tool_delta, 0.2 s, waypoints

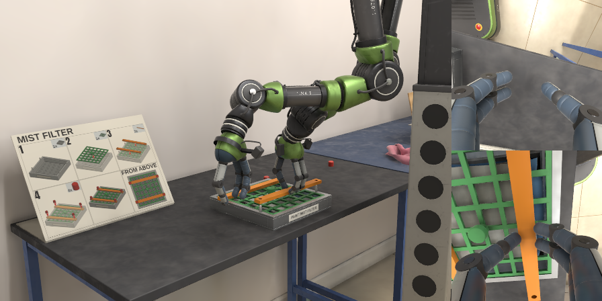R 169 476 1492, 0 100 1, 67 0 -74, 16, tips 0 -16 144, 12 17 146, -12 17 146. L 4 414 1245, 0 100 0, -61 0 -79, 38, tips 0 28 146, 12 -27 147, -12 -27 147. Base. Camera 559, -1 24 97, 100 3 0

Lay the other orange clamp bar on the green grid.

R500499503500500500486t500522490i500480492m500482493 L500500500500500500501t500500500i500500500m500500500 B500500500
